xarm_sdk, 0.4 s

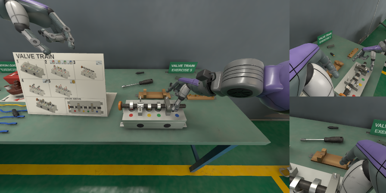R 484 -110 132, 0 50 -87, 100 -1 0, 66, tips 15 -8 124, 15 102 125, 6 43 74, -10 40 66. L 461 224 341, -41 -49 -77, -77 64 0, 25, tips 15 -19 125, 15 -75 125, 6 -43 74, -10 -40 66. Base. Head 0 42. Camera 188 0 413, 74 0 -67, 0 -100 0
right.set_servo_cartesian([483.5, -110.3, 132.0, 180.0, -30.1, 89.6])
right.set_gripper_position(581)
right.move_thumb(14.7, -8.0, 124.1)
right.move_index(14.7, 101.7, 125.0)
right.move_middle(6.4, 43.5, 74.0)
right.move_ring(-9.9, 40.3, 65.8)
left.set_servo_cartesian([461.1, 224.0, 341.1, 179.9, -39.3, -129.6])
left.set_gripper_position(222)
left.move_thumb(14.9, -19.0, 124.9)
left.move_index(14.7, -74.7, 125.5)
left.move_middle(6.4, -43.3, 74.4)
left.move_ring(-9.9, -40.2, 65.8)
base.move(0.0, 0.0, 0.0)
head.move(-0.1, 42.3)

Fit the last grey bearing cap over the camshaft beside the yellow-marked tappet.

right.set_servo_cartesian([537.3, -191.0, 141.1, 180.0, -30.1, 89.6])
right.set_gripper_position(580)
right.move_thumb(15.3, -8.0, 124.0)
right.move_index(14.8, 101.1, 125.1)
right.move_middle(6.4, 43.7, 73.8)
right.move_ring(-9.9, 40.5, 65.1)
left.set_servo_cartesian([461.1, 223.7, 341.1, 179.8, -39.3, -129.6])
left.set_gripper_position(221)
left.move_thumb(15.0, -19.0, 124.9)
left.move_index(14.6, -74.5, 125.4)
left.move_middle(6.3, -43.4, 74.6)
base.move(0.2, 0.1, 0.0)
